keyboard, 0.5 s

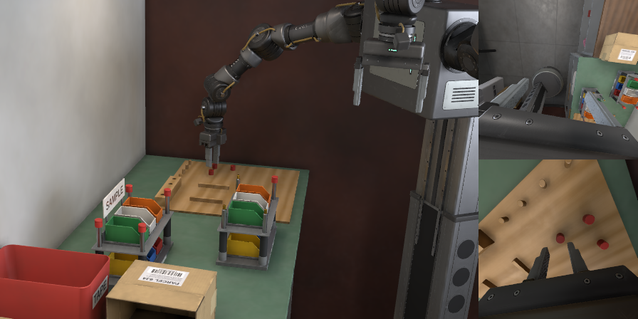R -64 778 2223, 0 100 0, 52 0 85, 36. L 307 294 1239, 0 100 0, -95 0 32, 110. Base. Camera 840, 1 33 95, 100 -4 0

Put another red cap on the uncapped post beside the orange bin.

R> a2 f2 w6 e1
